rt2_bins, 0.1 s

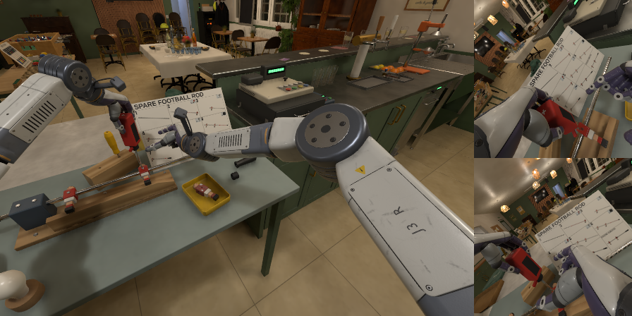R 673 285 243, 3 94 -34, 100 -3 0, 59, tips 15 -3 124, 15 97 126, 6 43 74, -10 40 66, -21 39 60. L 701 386 278, 3 1 -100, -100 3 -3, 36, tips 16 -22 124, 22 -72 126, 4 -72 125, -12 -66 122, -27 -88 110. Base. Head 2 38. Camera 134 2 597, 79 3 -62, 4 -100 0

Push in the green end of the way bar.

0 128 128 128 128 128 128 101 128 128 128 128 128 128 128 128 128 128 128 128 128 128 128 128 128 128 128 128 128 199 128 128 128 128 128 128 128 128 128 128 128 128 128 128 128 128 128 128 128 128
